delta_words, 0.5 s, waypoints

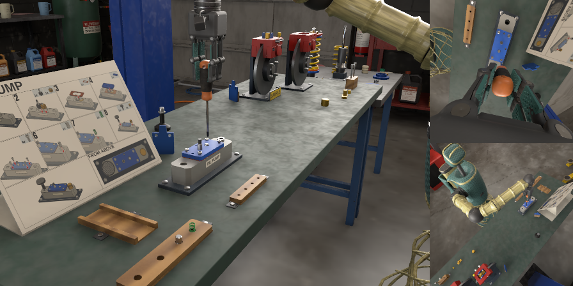R -19 204 1035, -1 100 1, -87 -1 50, 31. Camera 453, 0 36 93, 100 0 0

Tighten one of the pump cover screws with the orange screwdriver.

R right 2 down 1 ccw 61 close 8
